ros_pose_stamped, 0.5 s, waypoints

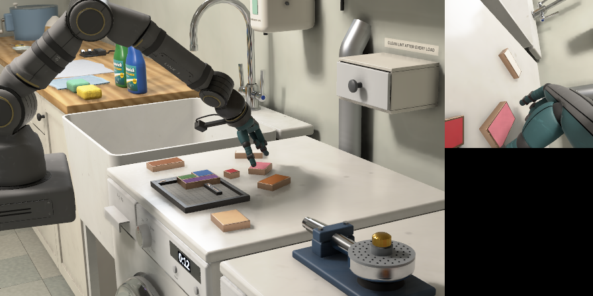R 611 12 885, 30 -22 -93, 59 80 0, 56, tips 12 -7 104, 13 86 105, 5 36 62. Base. Camera 127 -1579 1373, 23 93 -27, 97 -25 -4
pose: {position: {x: 0.6106, y: 0.0124, z: 0.8854}, orientation: {x: 0.308, y: 0.933, z: -0.057, w: 0.178}}
gripper: {position: 0.0560}
thumb: {thumb_x: 0.0124, thumb_y: -0.0074, thumb_z: 0.1038}
index: {index_x: 0.0130, index_y: 0.0859, index_z: 0.1048}
middle: {middle_x: 0.0054, middle_y: 0.0365, middle_z: 0.0622}
base: {forward: 0.0000, left: 0.0000, turn_left: 0.000}

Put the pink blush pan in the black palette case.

pose: {position: {x: 0.6099, y: 0.0117, z: 0.8681}, orientation: {x: 0.304, y: 0.934, z: -0.057, w: 0.178}}
gripper: {position: 0.0196}
thumb: {thumb_x: 0.0125, thumb_y: 0.0104, thumb_z: 0.1048}
index: {index_x: 0.0125, index_y: 0.0688, index_z: 0.1057}
middle: {middle_x: 0.0055, middle_y: 0.0365, middle_z: 0.0623}
base: {forward: -0.0001, left: 0.0000, turn_left: 0.000}
